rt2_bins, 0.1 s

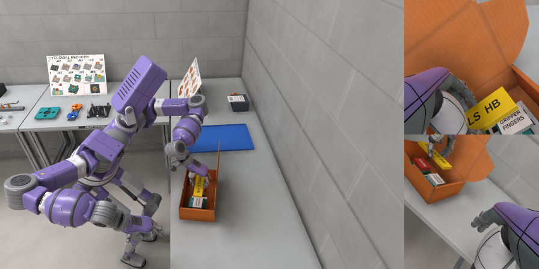R 349 -402 153, 0 0 -100, 87 50 0, 96, tips 15 -12 123, 24 106 124, 6 106 126, -10 40 66. L 474 -76 119, 0 0 -100, -99 -15 0, 35, tips 15 -21 124, 23 -71 125, 6 -71 125, -10 -43 56. Base. Camera 700 -898 1093, -20 76 -62, 97 26 0

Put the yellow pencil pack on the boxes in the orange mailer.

0 128 128 128 128 128 128 0 128 128 128 128 128 128 128 128 128 128 128 128 128 128 118 128 128 128 201 128 128 128 128 128 128 128 128 128 128 128 128 128 128 128
